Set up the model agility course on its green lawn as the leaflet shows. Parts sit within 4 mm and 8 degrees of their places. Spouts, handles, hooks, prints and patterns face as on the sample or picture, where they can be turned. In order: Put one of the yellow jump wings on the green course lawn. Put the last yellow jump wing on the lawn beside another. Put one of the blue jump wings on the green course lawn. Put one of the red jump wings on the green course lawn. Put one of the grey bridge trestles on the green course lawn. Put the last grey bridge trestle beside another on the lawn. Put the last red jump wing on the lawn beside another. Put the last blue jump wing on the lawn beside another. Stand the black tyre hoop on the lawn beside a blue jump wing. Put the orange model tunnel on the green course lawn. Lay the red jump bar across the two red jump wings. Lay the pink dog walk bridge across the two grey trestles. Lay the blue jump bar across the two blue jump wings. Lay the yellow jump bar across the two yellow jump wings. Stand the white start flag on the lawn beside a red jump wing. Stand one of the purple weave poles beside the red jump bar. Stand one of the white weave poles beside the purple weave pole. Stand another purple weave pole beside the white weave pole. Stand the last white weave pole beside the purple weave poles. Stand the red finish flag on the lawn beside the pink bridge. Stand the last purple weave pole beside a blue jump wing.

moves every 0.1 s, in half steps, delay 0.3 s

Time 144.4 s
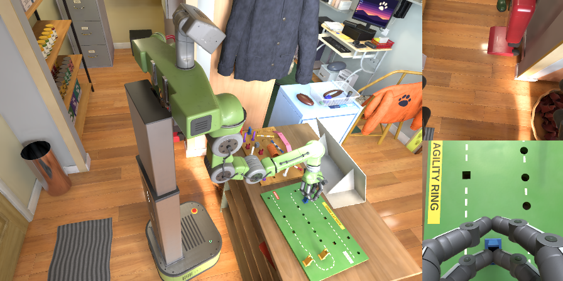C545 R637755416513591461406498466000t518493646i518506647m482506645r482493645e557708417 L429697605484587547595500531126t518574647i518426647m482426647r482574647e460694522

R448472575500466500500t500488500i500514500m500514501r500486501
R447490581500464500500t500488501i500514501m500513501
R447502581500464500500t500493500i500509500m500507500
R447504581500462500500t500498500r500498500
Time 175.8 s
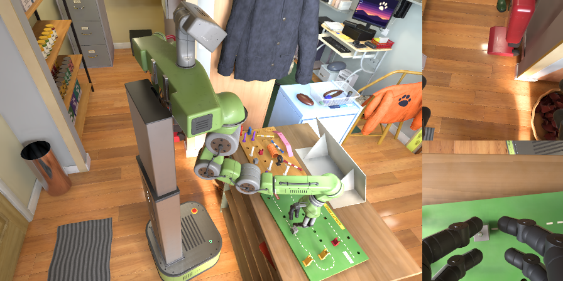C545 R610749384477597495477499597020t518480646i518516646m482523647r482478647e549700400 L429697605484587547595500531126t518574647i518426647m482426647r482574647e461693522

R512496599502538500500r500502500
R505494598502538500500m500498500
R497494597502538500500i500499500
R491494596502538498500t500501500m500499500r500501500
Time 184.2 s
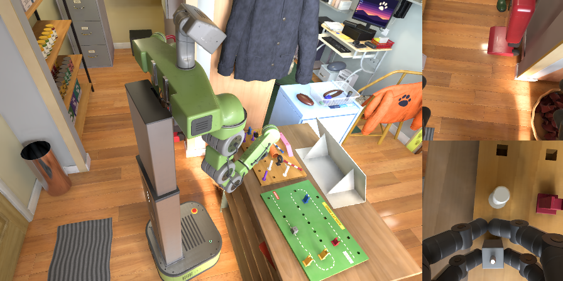C545 R579763484491597525593499538003t518487643i518506642m482517646r482483646e533728418 L429697605484587547595500531126t518574647i518426647m482426647r482574647e460694522

Rt500516491i500478485
Rt500510495i500486492m500469484r500531484
Rt500503499i500495498m500478491r500522491
R500490498t500496501i500504502m500488495r500512495
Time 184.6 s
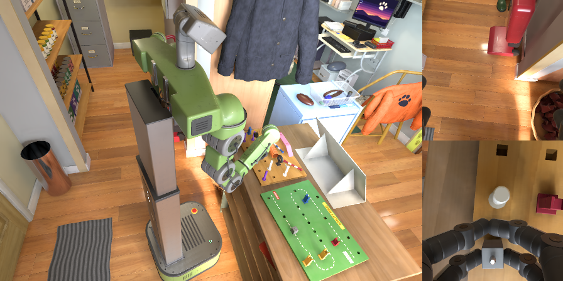C545 R579763484491597525593499538000t518491641i518502640m482516645r482484646e533728418 L429697605484587547595500531126t518574647i518426647m482426647r482574647e460694522

R500472498t500490503i500513505m500497499r500503499
R500446498t500491503m500497499r500503499
R498418498t500503499i500497499m500484494r500516494
R508404491t500518492i500477487m500470485r500530485
R523404481t500523488i500469481m500463478r500537478
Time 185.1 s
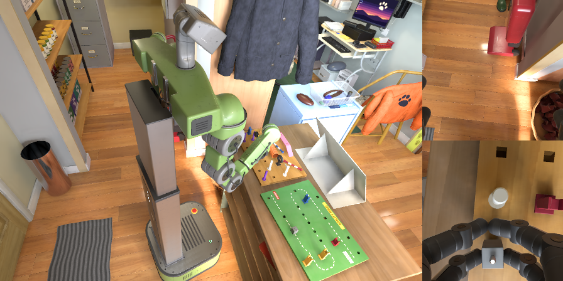C545 R579761484491596525593499538003t518487643i518506642m482517646r482483646e533727418 L429697605484587547595500531126t518574647i518426647m482426647r482574647e460694522

R544420465t500515492i500479487
R567454446t500510495i500487492m500469484r500531484
R583480434t500503499i500496498m500478490r500522490
R587500427500502500500t500496502i500505503m500488496r500512496
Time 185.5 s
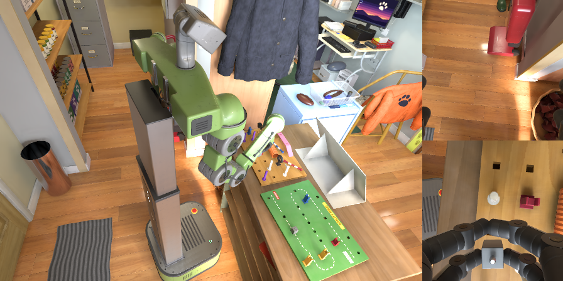C545 R582743483491596525593499538000t518491641i518502639m482515646r482484646e537719421 L429697605484587547595500531126t518574647i518426647m482426647r482574647e460694522

R582506420t500489504i500513506m500497500r500503500
R573510410t500491503m500497499r500503499
R558510402498502498500t500502499i500498499m500486494r500514494
R545508396t500517492i500478487m500471485r500529485
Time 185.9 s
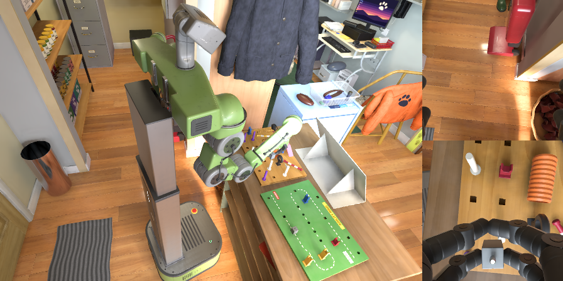C545 R597737470490596525593500537000t518490642i518503640m482516646r482484646e543709419 L429697605484587547595500531126t518574647i518426647m482426647r482574647e460694522

R532510392498502498500t500524488i500469480m500463478r500537478
R518512387498502500500t500516492i500478486
R504512385t500510495i500487493m500469484r500531484
R492510387500502500500t500503498i500495498m500478490r500522490
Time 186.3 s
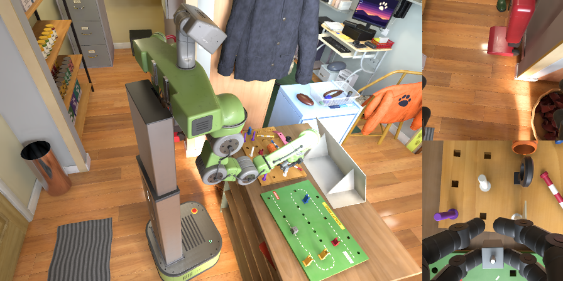C545 R610739451490596525593500536000t518489642i518504641m482516646r482484646e548707414 L429697605484587547595500531126t518574647i518426647m482426647r482574647e460694522

R479510389t500496502i500504503m500487496r500512496
R467510391498502500500t500490504i500513506m500497500r500503500
R462520397t500491503m500497499
R462544409t500502499i500498499m500485494r500514495
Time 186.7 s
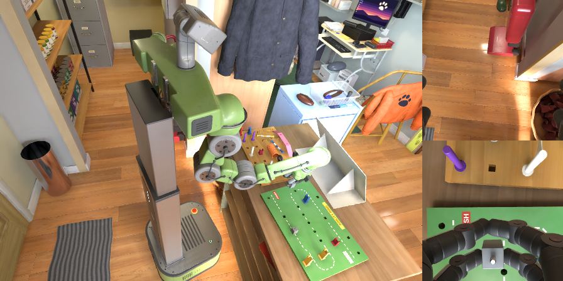C545 R612742427491596525594500535000t518491642i518502640m482516646r482484645e545705406 L429697605484587547595500531126t518574647i518426647m482426647r482574647e460694522

R471562430t500517492i500478487m500471485r500529485
R484566461t500524488i500469480m500463478r500538478
R495552483498502500500t500516491i500478485r500537478
R499526496t500510495i500486492m500469483r500531483
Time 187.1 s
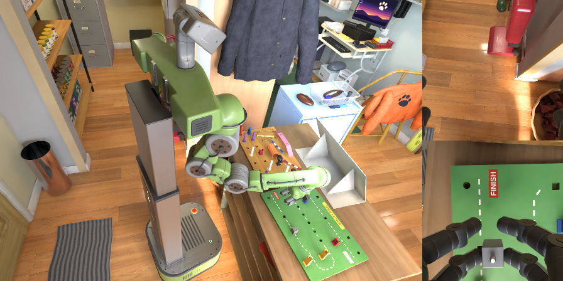C545 R605747406491596525594499534012t518483645i518511645m482517646r482483646e537706402 L429697605484587547595500531126t518574647i518426647m482426647r482574647e460694522

R498506498t500503499i500495498m500478490r500522490
Rt500496501i500504502m500487495r500512495
Rt500490503i500513505m500497499r500502499
Rt500491503i500513505r500503499
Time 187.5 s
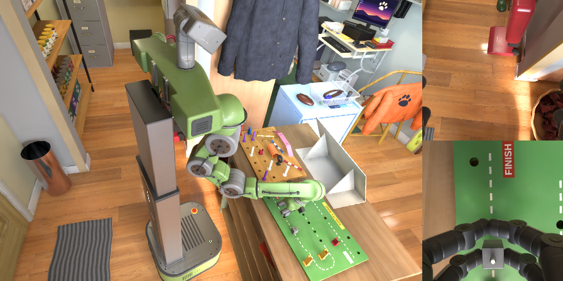C545 R603758401491597525594500533000t518491641i518501639m482516646r482484646e535712401 L429697605484587547595500531126t518574647i518426647m482426647r482574647e460694522

Rt500502500i500498500m500486495r500515495
Rt500517493i500478489m500472486r500529486
Rt500524488i500469480m500463478r500537478
R498506500500498500500t500516491i500478485
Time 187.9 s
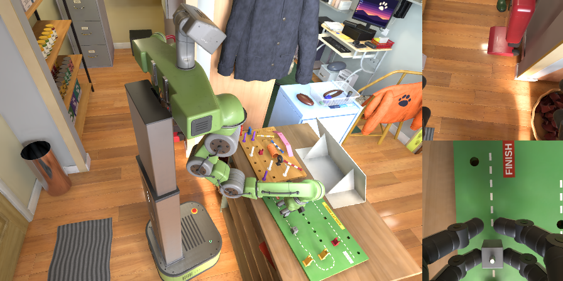C545 R603757401492597524594500533013t518483644i518511644m482517646r482482646e535712401 L429697605484587547595500531126t518574647i518426647m482426647r482574647e460694522

R498512500498498500500t500508496i500488494m500472486r500528486
R500518498496498499500t500501499i500498499m500481492r500519492
R500520498t500494502i500507503m500490497r500509497e496504501
R500516498t500490503i500513505m500497499r500503499e496500501
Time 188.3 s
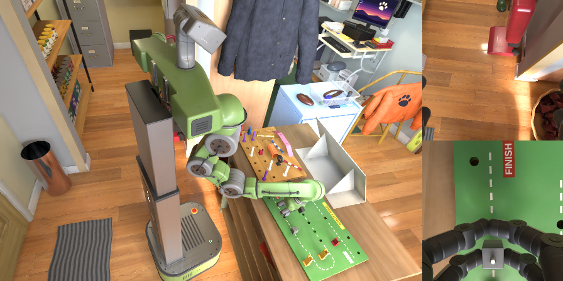C545 R603758401491597524594500534000t518492641i518501639m482516646r482484645e535713401 L429697605484587547595500531126t518574647i518426647m482426647r482574647e460694522

Rt500492503r500503499e496500501
Rt500506498i500492497m500482493r500519493
Rt500520491i500474485m500468483r500532483
Rt500523488i500470481m500463478r500537478
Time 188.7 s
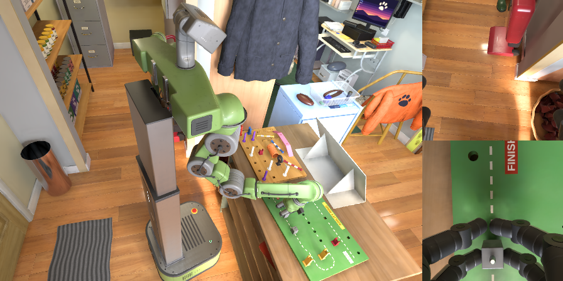C545 R603761401491597522594500535006t518486643i518508642m482516646r482483646e535713401 L429697605484587547595500531126t518574647i518426647m482426647r482574647e460694522

Rt500514492i500481487m500464479r500535479
Rt500507497i500490495m500473487r500527487
Rt500504498i500494497m500476489r500524489
Rt500497501i500503501m500485494r500515494
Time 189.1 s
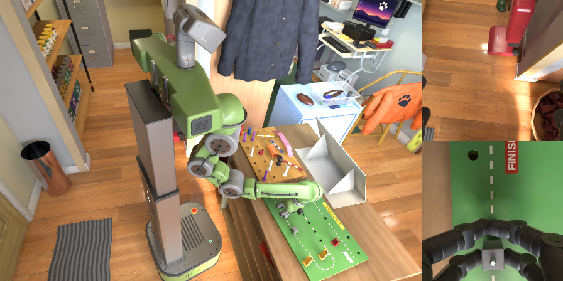C545 R603762401491597522594500535000t518491642i518502640m482516645r482484645e534714402 L429697605484587547595500531126t518574647i518426647m482426647r482574647e460694522

Rt500488504i500517506m500499500r500501500
Rt500484504i500523507m500506501r500494501
Rt500488503m500507501r500494501
Ri500509502m500506501r500494501
R500494498t500500501m500503500r500498500
R498480498m500501500
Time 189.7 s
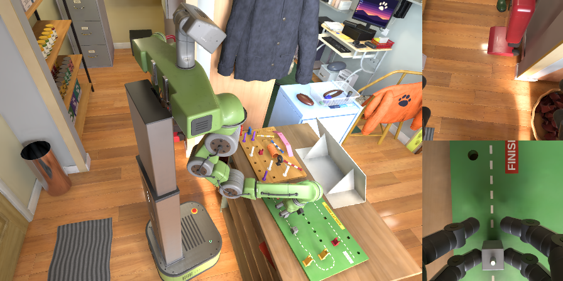C545 R603762401491597522594500535026t518478645i518519646m482519646r482481646e534714402 L429697605484587547595500531126t518574647i518426647m482426647r482574647e460694522

R498468498i500499500m500499500
R498466498t500501500
R498472500
R498484500t500501500
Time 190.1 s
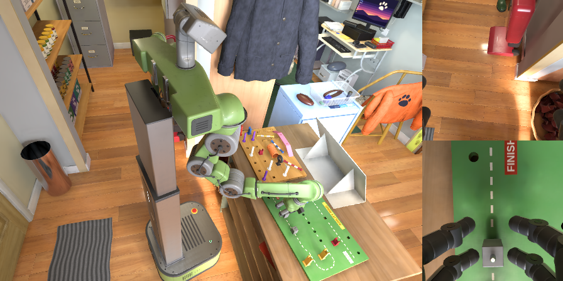C545 R603759401492597522594500535032t518476647i518524647m482523647r482478646e534713401 L429697605484587547595500531126t518574647i518426647m482426647r482574647e460694522

hold
R500500498t500501500i500499500
Rt500504500i500495500m500495500r500504500
Rt500505500i500495500
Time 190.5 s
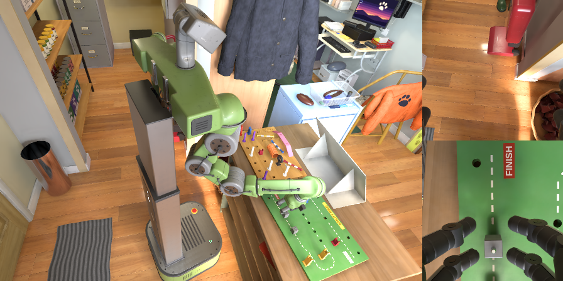C545 R603754401492597522594500535030t518477647i518523647m482522647r482478646e535710401 L429697605484587547595500531126t518574647i518426647m482426647r482574647e460694522

Rt500505500i500495500m500495500r500504500
Rt500505500i500495500m500495500r500504500
Rt500505500i500495500m500495500r500504500
Rt500505500i500495500m500495500r500504500
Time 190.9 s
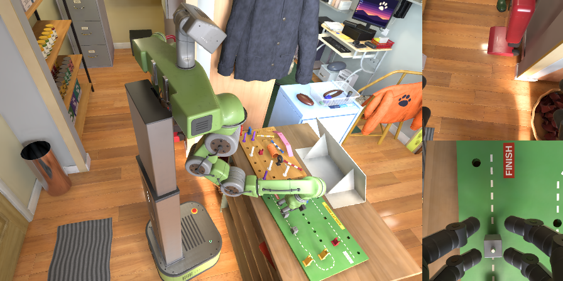C545 R603754401491597522594500535022t518481647i518519647m482518647r482481646e535710401 L429697605484587547595500531126t518574647i518426647m482426647r482574647e460694522

Rt500505500i500494500m500495500r500504500
Rt500505500i500494500m500495500r500504500
Rt500505500i500494500m500494500r500504500
Rt500505500i500494500m500494500r500504500
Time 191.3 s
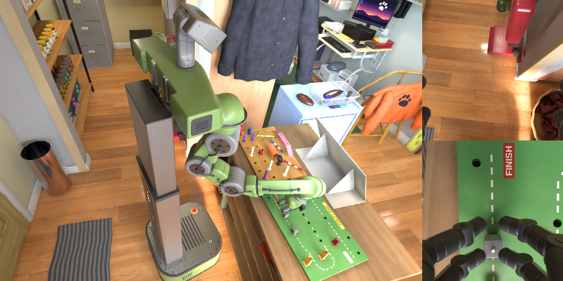C545 R603754401491597522594500535010t518487647i518513647m482513647r482485646e535710401 L429697605484587547595500531126t518574647i518426647m482426647r482574647e460694522

Rt500505500i500495500m500495500r500504500
Rt500503500r500504500
R498504498i500497499r500505500
R498514498r500505500
